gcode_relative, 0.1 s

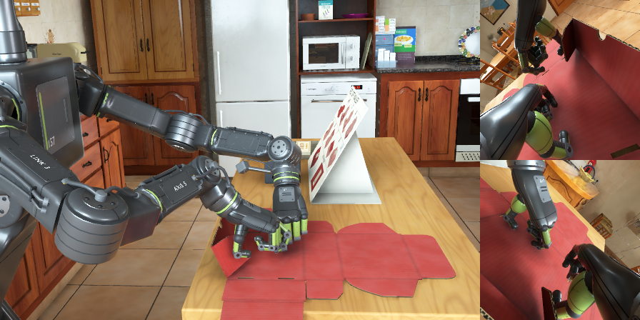R 517 -71 32, 7 3 -100, 98 17 8, 28, tips 15 17 107, 16 77 108, 6 43 74, -10 40 66, -22 39 60. L 561 47 -1, 2 -1 -100, -1 100 -1, 29, tips 16 -16 107, 16 -77 108, 6 -44 75, -10 -40 66, -21 -39 60. Base. Camera 545 -1081 518, -6 96 -27, 100 5 -4

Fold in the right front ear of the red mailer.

T1 G91 G1 X-6.5 Y6.1 Z-4.6 A0.2 B1.1 C-0.1 S28.5
T2 G91 G1 X0.0 Y0.0 Z0.0 A0.0 B0.0 C0.0 S34.3
